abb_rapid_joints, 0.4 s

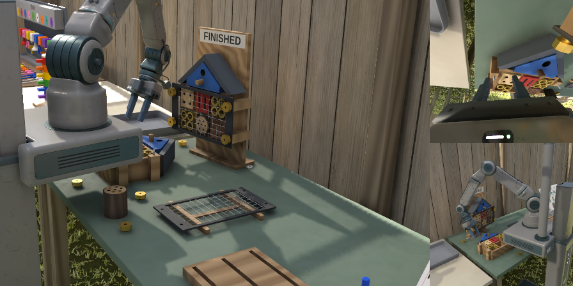R joints -27 48 7 102 6 58 17, 390 257 131, -47 -10 -88, 20 -98 0, 48. Torso joints 608. Base. Camera -557 -1234 597, 63 72 -30, 76 -65 3
MoveAbsJ [-27.4,47.5,6.8,102.0,6.3,57.6,17.3], vmax, fine, tool0;
g_MoveTo 48.1;
Set_torso [608.3];
Set_base [0.0,0.0,0.0];

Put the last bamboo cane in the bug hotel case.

MoveAbsJ [-30.4,57.3,7.2,79.7,-2.3,74.7,9.4], vmax, fine, tool0;
